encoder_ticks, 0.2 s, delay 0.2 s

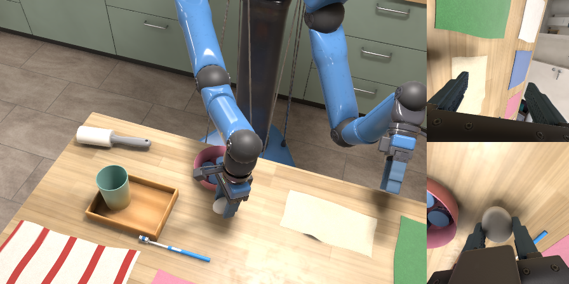R joints -32 70 42 -11 -110 -102, 665 108 937, 11 -14 -98, 76 65 0, 47. L joints 42 35 124 33 -113 -109, 536 481 1025, 77 3 -64, 64 -6 77, 94. Torso joints 497. Camera 1212 264 1863, -61 -21 -77, -33 94 1
1680,2844,2526,1924,793,882,47,2530,2442,3464,2421,765,808,94,497

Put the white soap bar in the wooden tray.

1750,2779,2677,1916,751,838,40,2530,2442,3464,2422,765,808,94,497
